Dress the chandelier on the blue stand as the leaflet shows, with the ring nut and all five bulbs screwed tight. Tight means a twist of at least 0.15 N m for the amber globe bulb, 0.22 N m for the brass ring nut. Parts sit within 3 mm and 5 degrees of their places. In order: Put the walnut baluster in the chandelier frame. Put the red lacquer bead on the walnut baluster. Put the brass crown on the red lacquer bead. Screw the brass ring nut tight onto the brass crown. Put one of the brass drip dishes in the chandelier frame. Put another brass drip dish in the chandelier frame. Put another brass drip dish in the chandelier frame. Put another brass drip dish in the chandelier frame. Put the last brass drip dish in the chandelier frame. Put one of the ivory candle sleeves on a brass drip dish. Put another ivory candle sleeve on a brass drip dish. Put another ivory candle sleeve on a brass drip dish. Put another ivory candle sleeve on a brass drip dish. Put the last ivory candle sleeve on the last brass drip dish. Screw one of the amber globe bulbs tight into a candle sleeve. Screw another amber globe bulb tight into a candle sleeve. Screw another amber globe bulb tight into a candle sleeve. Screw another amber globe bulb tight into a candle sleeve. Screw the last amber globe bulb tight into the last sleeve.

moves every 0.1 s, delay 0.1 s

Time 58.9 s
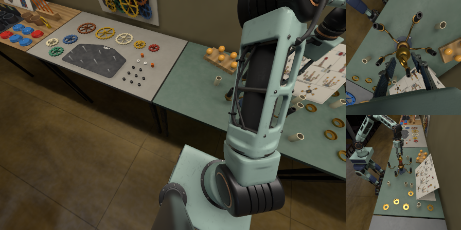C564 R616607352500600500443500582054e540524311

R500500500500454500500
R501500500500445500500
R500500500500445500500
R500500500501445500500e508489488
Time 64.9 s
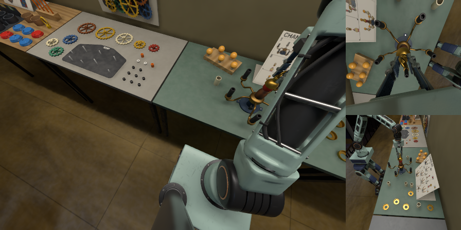C564 R616608352500600500506500400026e554512295

R500500500499555500500
R500500501500555500500
R500500501499556501500
R500500501499556501500
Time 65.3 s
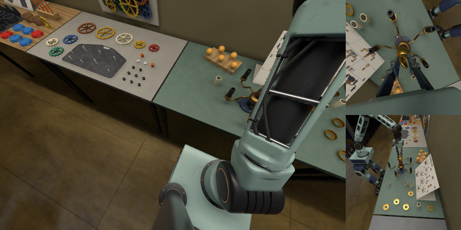C564 R616608352500600501430501428025e549514299

R500500501500555500500e488510514
R500500501500555500500
R500500501500555501500
R501500501500556501500
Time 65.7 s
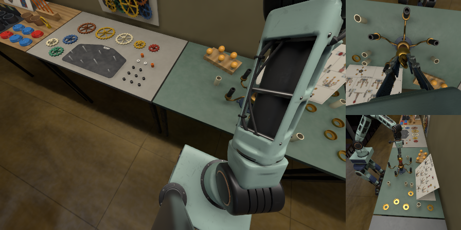C564 R616608352500600500400500504025e544518305

R501500501500555501500
R501500501500552501500
R501500501500532501500
R501500501500511500500
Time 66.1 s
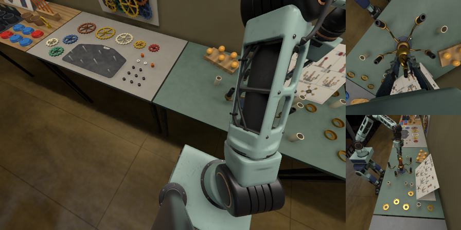C564 R616608352500600500439500580025e540523310

hold
hold
R501500501500500500528
hold
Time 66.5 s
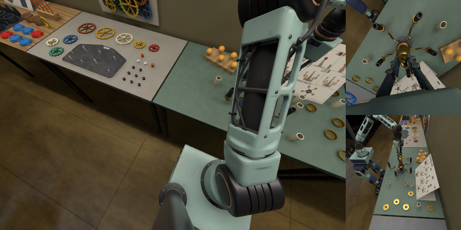C564 R616608352500600500443500582025e540524311

R501500501500499500500
hold
hold
hold
